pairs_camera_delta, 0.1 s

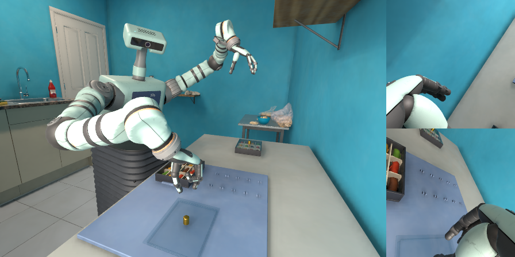R -14 143 460, -1 97 25, 91 -9 40, 15, tips 12 20 104, 13 58 106, 5 37 63. L 210 -245 811, -2 97 24, -82 -15 55, 81, tips 13 10 103, 18 -89 104, 3 -90 105. Camera 329, 2 -97 -24

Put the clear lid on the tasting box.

R: position x=-1 y=+16 z=-34 rotation rx=-0.7 ry=+7.7 rz=+2.2 grip=+1 thumb thumb_x=+0 thumb_y=-1 thumb_z=+0 index index_x=+0 index_y=+1 index_z=+0 middle middle_x=+0 middle_y=+0 middle_z=-1 | L: position x=+0 y=+0 z=+0
